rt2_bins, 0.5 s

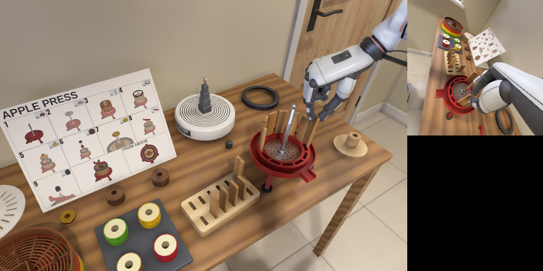R 643 -26 215, -1 2 -100, 22 98 2, 0, tips 22 54 176, 24 77 178, 9 63 89, -14 60 80, -31 60 72. Base. Camera 95 372 711, 72 -11 -69, -15 -99 0

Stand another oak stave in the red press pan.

0 128 128 125 128 128 127 255 128 128 128 128 128 128 128 128 128 128 128 128 128 128 128 128 128 128
